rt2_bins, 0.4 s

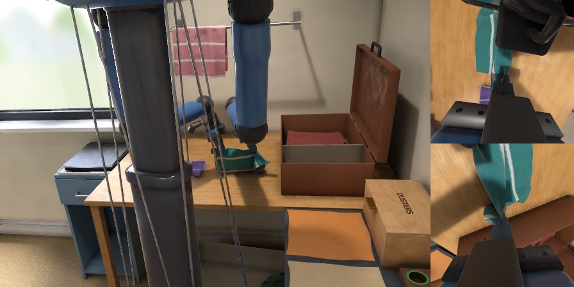R 483 -84 888, 33 -19 -92, 93 20 29, 2. L 450 48 893, 32 -12 -94, -94 -20 -29, 3. Base. Camera -895 -507 1516, 85 37 -38, 37 -93 -8

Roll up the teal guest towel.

0 107 123 106 126 138 128 241 107 124 105 125 139 128 241 128 128 128
